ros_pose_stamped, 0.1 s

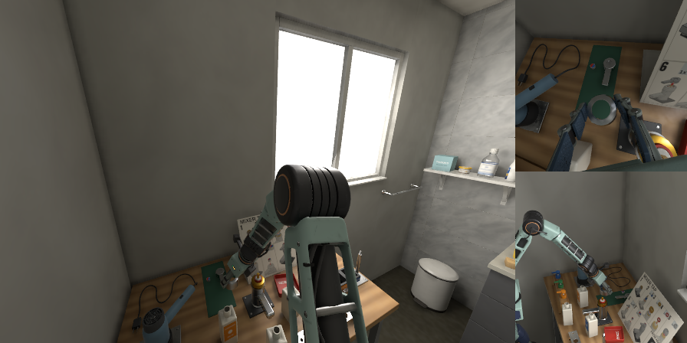R 576 -3 126, 44 24 -86, 46 -89 -2, 57. Base. Camera 7 101 728, 90 -35 -26, -36 -93 0
pose: {position: {x: 0.5757, y: -0.0034, z: 0.1263}, orientation: {x: -0.938, y: -0.228, z: -0.251, w: 0.069}}
gripper: {position: 0.0570}
base: {forward: 0.0000, left: 0.0000, turn_left: 0.000}

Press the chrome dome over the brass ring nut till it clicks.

pose: {position: {x: 0.5639, y: -0.0310, z: 0.1683}, orientation: {x: -0.953, y: -0.159, z: -0.253, w: 0.047}}
gripper: {position: 0.0474}
base: {forward: 0.0001, left: 0.0000, turn_left: 0.000}
